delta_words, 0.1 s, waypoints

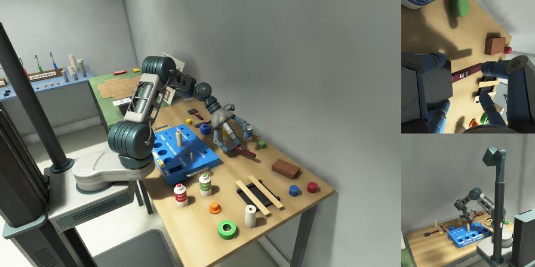R 113 589 857, 52 71 -48, -11 -50 -86, 84, tips 0 -61 157, 41 0 155, 0 41 155, -63 0 157. Base. Camera 676, -4 53 85, 100 8 0

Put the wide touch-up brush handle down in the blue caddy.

R up 3 near 1 tipaway 0 close 15t500514499i500500500m500500500r522500498 B500500500
